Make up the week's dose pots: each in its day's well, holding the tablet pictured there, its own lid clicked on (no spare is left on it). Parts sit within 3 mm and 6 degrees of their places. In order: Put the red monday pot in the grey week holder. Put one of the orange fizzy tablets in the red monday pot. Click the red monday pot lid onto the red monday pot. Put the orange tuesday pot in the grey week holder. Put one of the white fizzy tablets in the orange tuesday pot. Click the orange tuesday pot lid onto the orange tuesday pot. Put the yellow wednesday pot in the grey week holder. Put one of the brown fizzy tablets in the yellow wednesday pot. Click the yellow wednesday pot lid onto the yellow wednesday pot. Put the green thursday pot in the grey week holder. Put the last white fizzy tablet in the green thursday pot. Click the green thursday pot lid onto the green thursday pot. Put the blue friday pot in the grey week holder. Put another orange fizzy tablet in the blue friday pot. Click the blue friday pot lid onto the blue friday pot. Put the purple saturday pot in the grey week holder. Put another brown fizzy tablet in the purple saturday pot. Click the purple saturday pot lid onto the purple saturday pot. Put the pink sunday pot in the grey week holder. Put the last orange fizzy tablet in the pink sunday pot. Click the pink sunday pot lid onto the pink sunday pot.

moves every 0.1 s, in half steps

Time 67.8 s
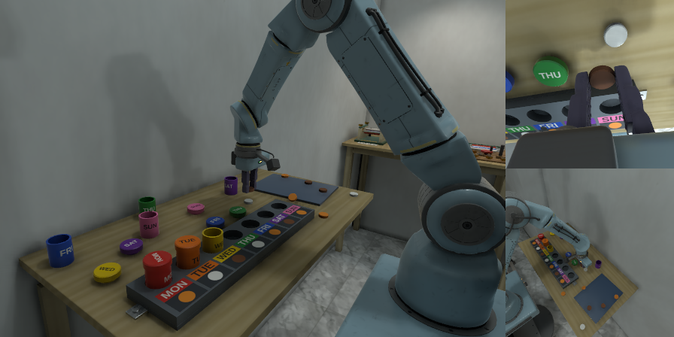C516 R497574443500600500557500582024e531469396

R474482400
R474482400
R473482398
R473484398
R474482400
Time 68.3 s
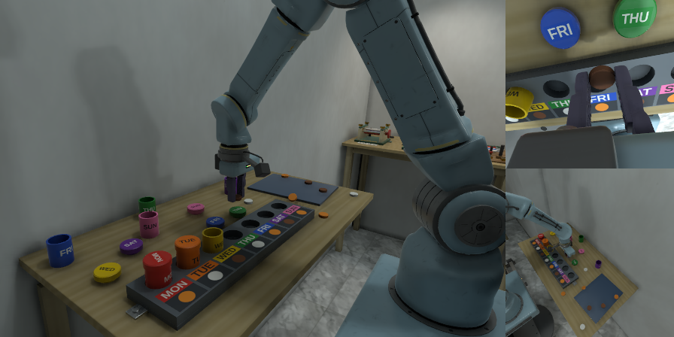C516 R490570415500600500557500582024e535463379

R473482398
R473482398e511490447
R474484400e511492447
R474484402
R478486415
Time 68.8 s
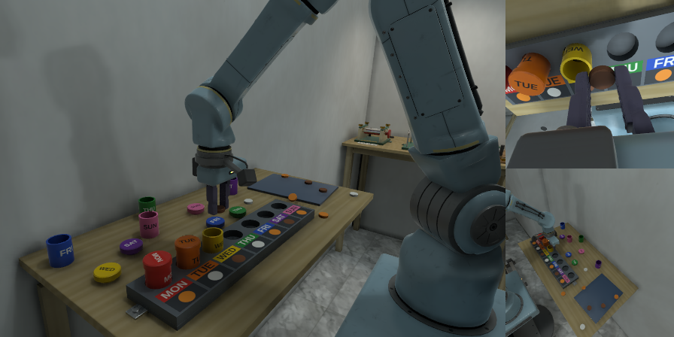C516 R483565388500600500557499582024e538460364

R483488435
R490494465
hold
R500500500
hold
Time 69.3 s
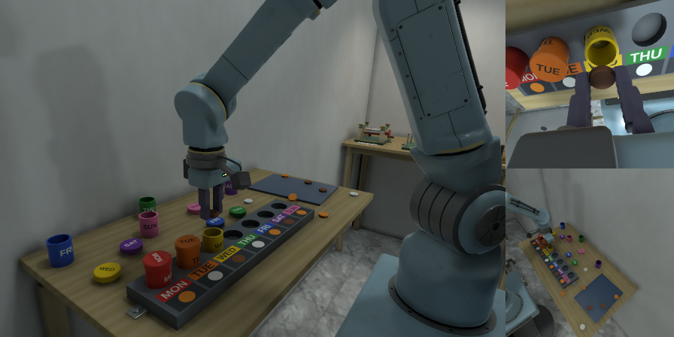C516 R481564381500600500557500582024e539460361

R500504500
R501524502
R502544504
R501542502
R500526500500500500508
